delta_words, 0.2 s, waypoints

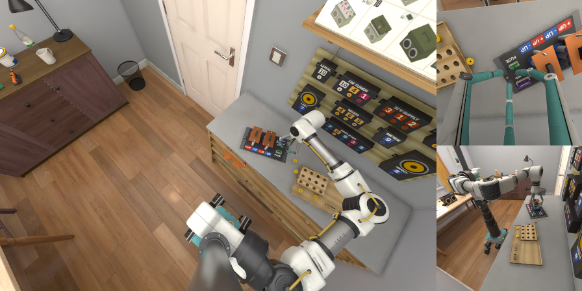R 397 933 395, -2 100 0, -18 0 98, 32, tips 0 -22 200, 19 12 199, -19 11 199. Base. Camera 1045, 0 92 40, 100 0 0

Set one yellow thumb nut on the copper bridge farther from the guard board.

R right 18 up 2 near 12 tipaway 1 ccw 26 open 1t500500500i500500500m499500500 B500500500
